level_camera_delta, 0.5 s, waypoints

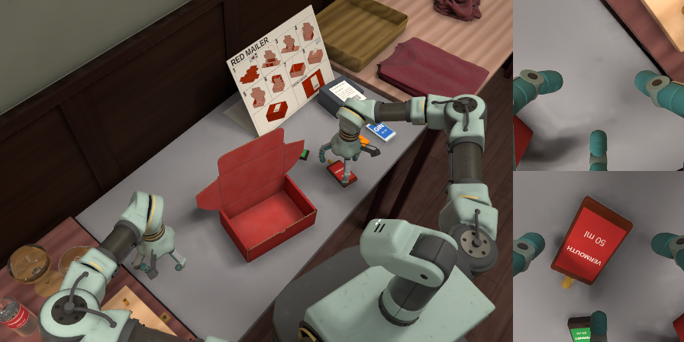R 264 1127 848, 0 100 0, -84 0 -55, 102, tips 0 -60 147, 51 29 147, -51 30 147. L -242 1051 492, 0 100 0, -83 0 -56, 72, tips 0 44 147, 38 -22 147, -38 -22 147. Base. Camera 1185, 0 81 59, 100 0 0

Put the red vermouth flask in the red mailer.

R500543501500500500501t500500500i500500500m500500500 L500500500500500500501t500500500i500500500m500500500 B500500500
